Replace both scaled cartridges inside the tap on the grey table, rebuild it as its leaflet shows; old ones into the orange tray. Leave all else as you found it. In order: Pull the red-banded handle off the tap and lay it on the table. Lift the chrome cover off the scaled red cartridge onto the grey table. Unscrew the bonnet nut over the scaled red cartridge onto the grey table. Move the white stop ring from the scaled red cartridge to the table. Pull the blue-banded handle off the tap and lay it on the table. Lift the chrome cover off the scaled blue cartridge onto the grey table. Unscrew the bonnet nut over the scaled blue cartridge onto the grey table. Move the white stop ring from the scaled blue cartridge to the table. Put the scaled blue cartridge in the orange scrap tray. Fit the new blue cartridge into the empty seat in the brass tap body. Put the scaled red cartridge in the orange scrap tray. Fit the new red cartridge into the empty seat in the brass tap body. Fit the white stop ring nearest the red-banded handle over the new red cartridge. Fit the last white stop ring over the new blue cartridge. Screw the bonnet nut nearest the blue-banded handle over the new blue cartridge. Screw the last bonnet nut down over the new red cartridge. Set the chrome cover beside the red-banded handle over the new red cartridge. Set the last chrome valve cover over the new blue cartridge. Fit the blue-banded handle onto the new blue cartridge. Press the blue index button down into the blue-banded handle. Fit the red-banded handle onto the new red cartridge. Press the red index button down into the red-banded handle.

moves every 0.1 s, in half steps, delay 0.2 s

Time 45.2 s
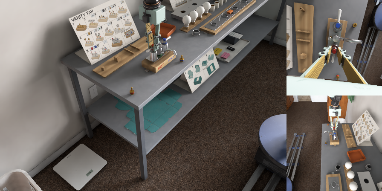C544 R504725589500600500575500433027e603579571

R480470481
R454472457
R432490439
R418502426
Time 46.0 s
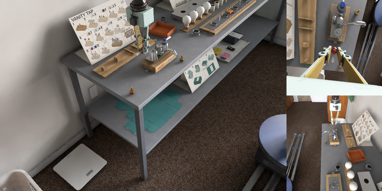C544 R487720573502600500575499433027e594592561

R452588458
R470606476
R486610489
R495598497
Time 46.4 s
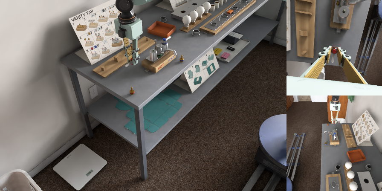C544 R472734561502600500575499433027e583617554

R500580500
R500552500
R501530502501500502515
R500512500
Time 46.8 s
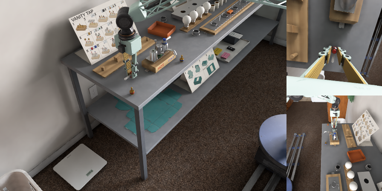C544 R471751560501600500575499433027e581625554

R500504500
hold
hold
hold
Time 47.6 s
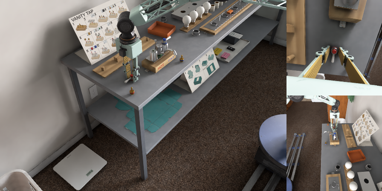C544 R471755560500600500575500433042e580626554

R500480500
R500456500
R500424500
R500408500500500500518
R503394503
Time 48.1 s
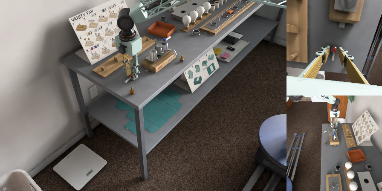C544 R471749560500600500575500433042e581623554

R511394509
R525402522
R539412534
R556432550
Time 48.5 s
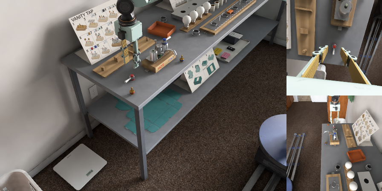C544 R473728561499600500575501433060e585610554

R570458561
R577482569
R580494572
R580502572
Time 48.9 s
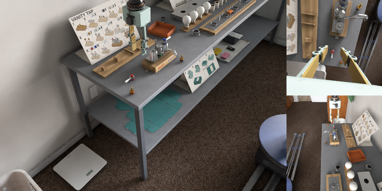C544 R485716572499600500575501433060e595591559

R574508568
R554528549
R531552528
R512568511
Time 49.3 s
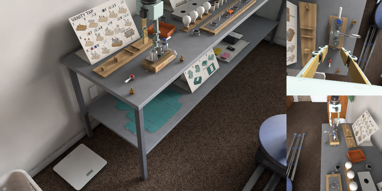C544 R502717588498600499575501433060e605576570

R503570503
R500554500
R500536500
R502514499
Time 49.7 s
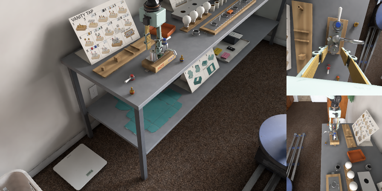C544 R504730589500600500575500433060e602581571

hold
hold
R500498500500500500480
hold
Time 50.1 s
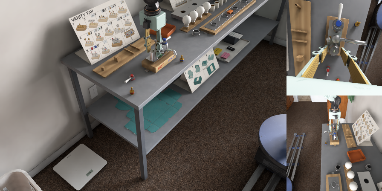C544 R504733589500600500575500433060e601583571

hold
hold
hold
hold
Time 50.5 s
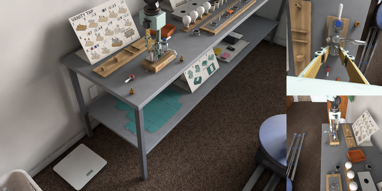C544 R504733589500600500575500434045e601583571

R500500500500500500493
R500500500500500500504
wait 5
R500482500
R500460500
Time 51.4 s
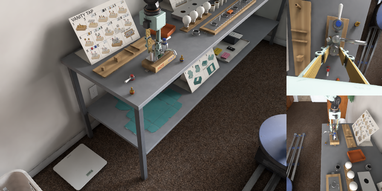C544 R504733589500600500575500433045e601583571

R500432500
R500418500
R498410501
R493414496
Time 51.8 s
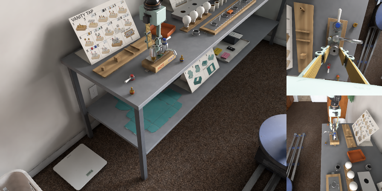C544 R504723589499600500575501433045e603579570

R472438481
R448466463
R427498449
R418518443
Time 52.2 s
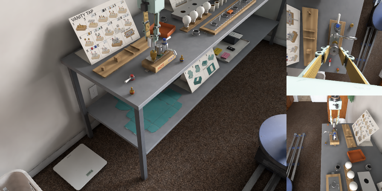C544 R500707587500600500575500433045e607573569

R426546447
R439572457
R459594473
R477604486
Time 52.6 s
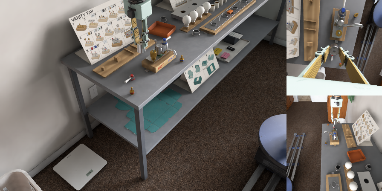C544 R485712576502600500575499433045e596589563

R492608494
R497606497
R499592498
R500572500
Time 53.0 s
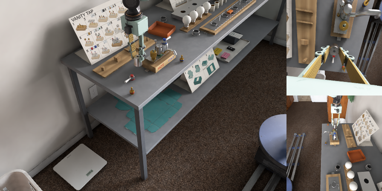C544 R481733573501600500575499433045e589603561

R500544500
R500524500501500502515
R502512499
hold
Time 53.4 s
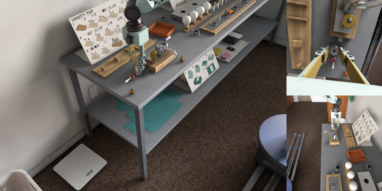C544 R481746573500600500575500433045e586610562

hold
hold
hold
R500478500
R500454500500502500485
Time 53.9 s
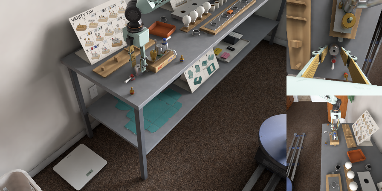C544 R481747573500600500575500433060e586610562

R500420500500510500500
R503404503500518500500
R515394510499528498500
R531396520499536498500
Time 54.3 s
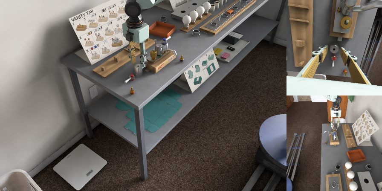C544 R481738573500600500573501431056e588605561

R550416535499540498500
R569438551499540498500
R580470560499540498500
R582498557499538498500
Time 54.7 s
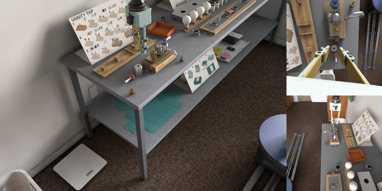C544 R487718577499600501554501416045e596589563

R560534541499532496500
R533562521499524496500
R510580507501514496500
R503576503
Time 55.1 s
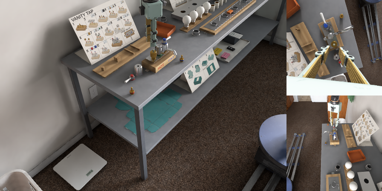C544 R502716588498600500530500405045e605575570

R500556500
R500536500
R502514499
hold
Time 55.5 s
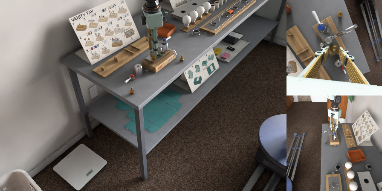C544 R504731589500600500524500403045e601582571

R500502500
R500500500500500500484
hold
hold
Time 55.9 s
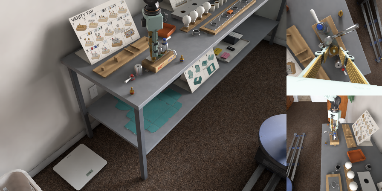C544 R504733589500600500524500403045e600583571

hold
hold
hold
R500498500500500500490
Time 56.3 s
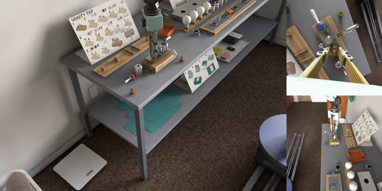C544 R504733589500600500524500403037e600584571

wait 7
R500496500
hold
hold
R500496500500466500500
R500496500500432500500
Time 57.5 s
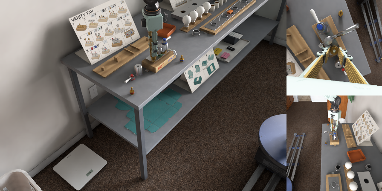C544 R504733589500600500524500403036e600584571

R500496500500418500500
R500496500500424500510
R500496500500452500504
R500496500500482500500
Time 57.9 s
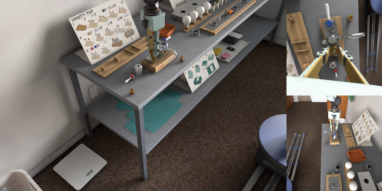C544 R504733589500600500559500419036e600583571

hold
R499500496
R495502483
R490502472
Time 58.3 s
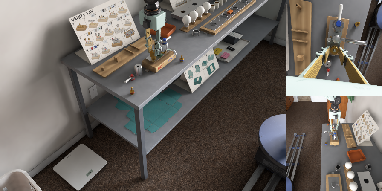C544 R504732589500600500575500434041e601583571

R483502486
R485502506
R505500532
R530500545
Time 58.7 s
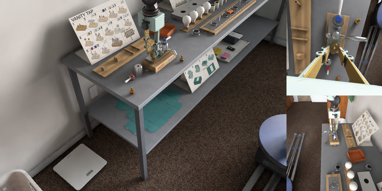C544 R501733586500600501574501433041e599584569

R537498533
R524498503
R495498468
R467500453
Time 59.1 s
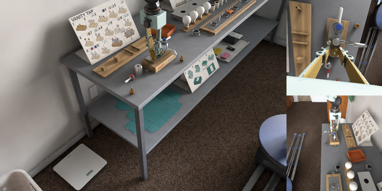C544 R506733592500600500574500433041e601582573

R463502467
R477502499
R507502531
R533498547
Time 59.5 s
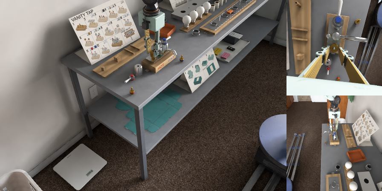C544 R501733586500600501574501433040e599584569

R537498533
R523498501
R492500467
R467500453
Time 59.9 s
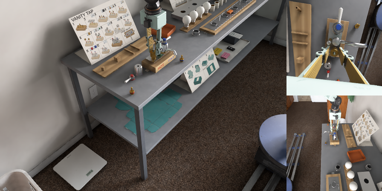C544 R506733592500600500574500433040e602582573

R464500469
R477502500
R506502534
R533500547
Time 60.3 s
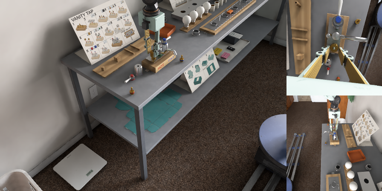C544 R501733586500600501574500433040e599584569

R537498533
R523498501
R492500467
R467500453
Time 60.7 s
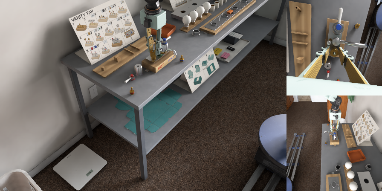C544 R506733592500600500574500433040e601582573

R464502469
R477502500
R507502531
R530500545
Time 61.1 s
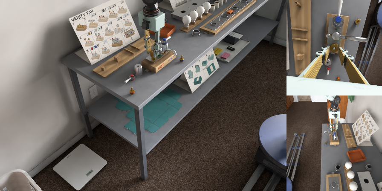C544 R501733586500600501574501433040e600584569

R537498533
R523498501
R495498468
R467500453
